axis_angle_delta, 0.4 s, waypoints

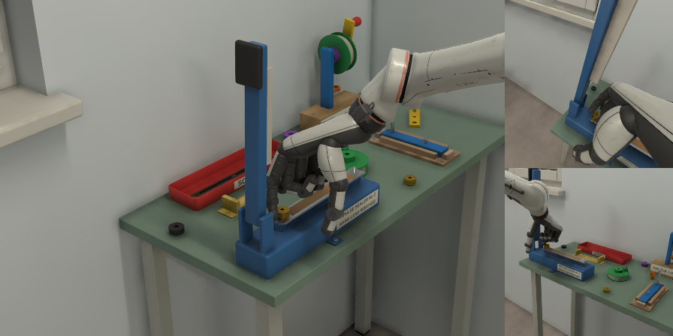R 498 -106 97, 3 33 -94, 99 -12 -1, 55, tips 21 14 177, 22 118 179, 9 62 106, -14 57 94, -31 56 84. Camera 23 1018 831, 40 -79 -46, -90 -43 -4

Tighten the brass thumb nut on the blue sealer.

position: 4.3 -2.6 -0.2; rotation: 0.03 -0.36 -0.93 1.1; gripper: 5.7; thumb: 0.0 0.0 0.0; index: 0.0 0.2 -0.1; middle: 0.0 0.0 0.0; ring: 0.0 0.0 -0.1; little: 0.1 0.0 0.0
